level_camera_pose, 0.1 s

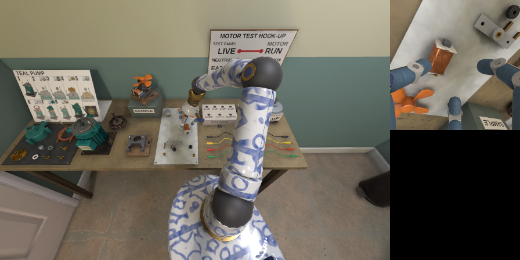R -55 662 547, -30 95 -5, -94 -31 -11, 65, tips 0 -42 146, 35 20 146, -34 20 146. Camera 1550, 0 80 60, 100 0 0
R486666387470595495406469489065t500500500i500500500m500500500

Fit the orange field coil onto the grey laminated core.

R491667389467594494407467484072t500498501i503502501m496502500
